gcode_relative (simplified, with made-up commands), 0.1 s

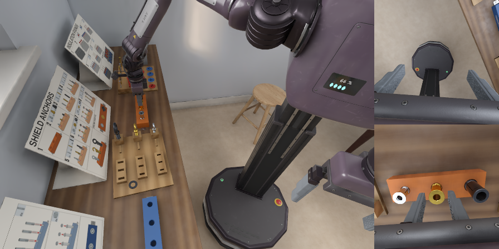R 4 -691 87, 0 0 -100, -82 -58 0, 39. L 375 -19 385, 0 0 -100, 0 -100 0, 110. Base. Camera 593 -226 730, -63 -22 -75, -39 92 5

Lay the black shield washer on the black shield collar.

T1 G91 G1 X2.4 Y1.1 Z3.2 A0.1 B0.1 C0.0 S38.7
